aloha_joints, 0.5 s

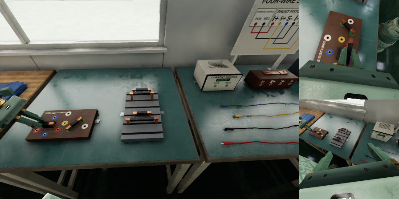R joints 75 76 -15 139 -97 90 -13, 364 -212 415, 55 60 -58, 78 -61 11, 110. L joints 20 105 -55 84 -40 75 -143, 324 538 84, 21 -61 -76, -95 -32 -1, 14. Torso joints 299. Base. Camera 160 23 517, 68 20 -71, 28 -96 0
[0.343, 1.832, -0.963, 1.468, -0.693, 1.304, -2.491, 0.13, 1.317, 1.319, -0.267, 2.421, -1.697, 1.571, -0.235, 1.00, 0.299, 0.000, 0.000, 0.000]

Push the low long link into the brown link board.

[0.328, 1.798, -0.955, 1.444, -0.719, 1.292, -2.480, 0.00, 1.316, 1.320, -0.266, 2.421, -1.696, 1.570, -0.235, 1.00, 0.299, 0.000, 0.000, 0.000]
